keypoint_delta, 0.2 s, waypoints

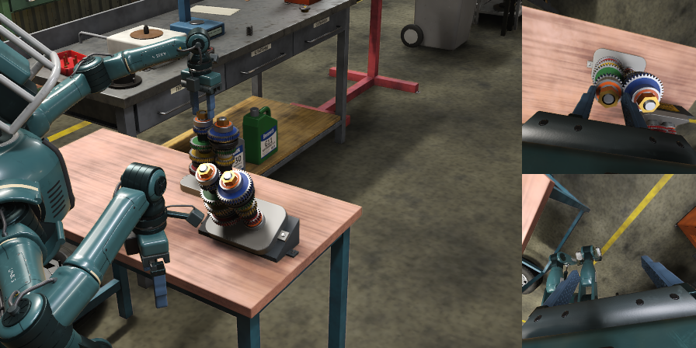R -214 761 1033, -1 100 0, 32 0 -95, 110. L -181 748 1814, 0 100 0, 80 0 -59, 46. Base. Camera 985, -1 46 89, 100 2 0

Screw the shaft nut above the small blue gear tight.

R500500500 L499499498505500510494500492 B500500500
